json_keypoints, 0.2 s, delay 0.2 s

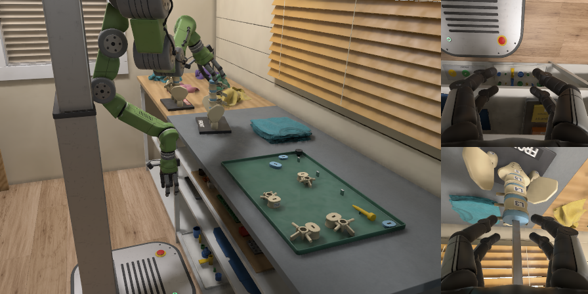R 455 304 976, 55 8 -83, -16 99 0, 56, tips 19 -36 146, 18 36 147, -18 35 146, -18 -35 146. L 208 190 532, 0 0 -100, 0 100 0, 59, tips 18 38 146, 18 -38 147, -18 -38 146, -18 38 147. Base. Camera -92 -1198 1320, 33 86 -39, 94 -35 2
{"right": {"points": [389.1, 294.3, 1075.8, 460.7, 267.0, 975.9, 448.6, 342.0, 975.6], "thumb": [18.9, -36.0, 146.3], "index": [18.4, 36.0, 146.8], "middle": [-18.4, 35.3, 146.3], "ring": [-18.4, -35.2, 146.3]}, "left": {"points": [208.0, 189.7, 652.0, 207.7, 229.2, 532.0, 207.7, 150.0, 532.0], "thumb": [18.4, 37.6, 146.4], "index": [18.4, -37.6, 146.5], "middle": [-18.4, -37.6, 146.5], "ring": [-18.4, 37.6, 146.5]}, "base": [0.0, 0.0, 0.000]}

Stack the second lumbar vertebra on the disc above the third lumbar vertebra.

{"right": {"points": [354.3, 288.0, 1088.8, 425.9, 260.7, 988.9, 413.9, 335.5, 988.6], "thumb": [18.9, -36.1, 146.2], "index": [18.4, 35.6, 146.9], "middle": [-18.4, 35.6, 146.4], "ring": [-18.4, -35.6, 146.3]}, "left": {"points": [208.0, 189.7, 651.9, 207.8, 229.5, 531.9, 207.7, 149.9, 531.9], "thumb": [18.4, 37.8, 146.4], "index": [18.4, -38.1, 146.6], "middle": [-18.4, -38.1, 146.6], "ring": [-18.4, 38.1, 146.6]}, "base": [0.0, 0.1, 0.000]}
